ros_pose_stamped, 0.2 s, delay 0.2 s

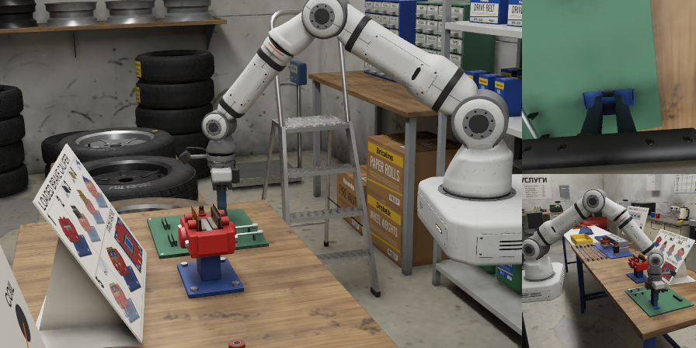R 630 -211 20, 1 0 -100, 8 -100 0, 16. Base. Camera 562 1529 589, -2 -96 -26, -100 3 -3
pose: {position: {x: 0.6297, y: -0.2113, z: 0.0204}, orientation: {x: 0.999, y: 0.042, z: 0.006, w: 0.001}}
gripper: {position: 0.0161}
base: {forward: 0.0000, left: 0.0000, turn_left: 0.000}

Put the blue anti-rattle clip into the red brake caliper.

pose: {position: {x: 0.6305, y: -0.1826, z: 0.0648}, orientation: {x: 0.999, y: 0.046, z: 0.005, w: 0.001}}
gripper: {position: 0.0004}
